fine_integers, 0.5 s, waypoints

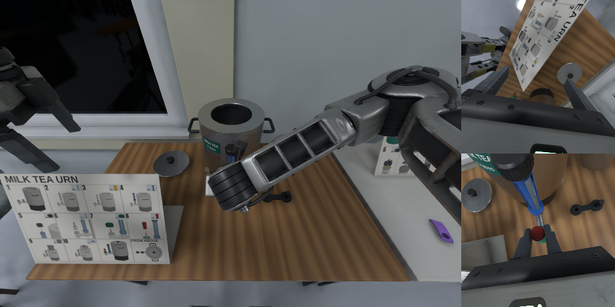R 369 2 207, 55 1 -83, 1 -100 -1, 25. L 342 331 390, 0 0 -100, 94 35 0, 110. Base. Head 0 45. Camera 120 1 587, 71 1 -71, 1 -100 0
36872,165,20657,-29983,-38,-8995,2511,34208,33132,38978,17936,25755,-48,11000,0,0,0,75,7859

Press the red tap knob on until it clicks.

36873,44,20481,-30138,-74,-8638,1208,34355,33140,38976,17943,25765,-61,11000,0,-1,0,58,7837
